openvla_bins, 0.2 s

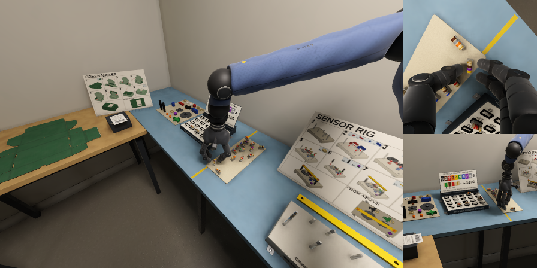R 63 113 650, 0 79 62, -97 -15 20, 25, tips 0 -25 177, 15 23 178, -15 23 178. Camera 541, 0 -78 -62

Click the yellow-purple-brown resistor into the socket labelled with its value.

128 134 133 128 128 128 26 128 129 128 128 126 128 128 126 128
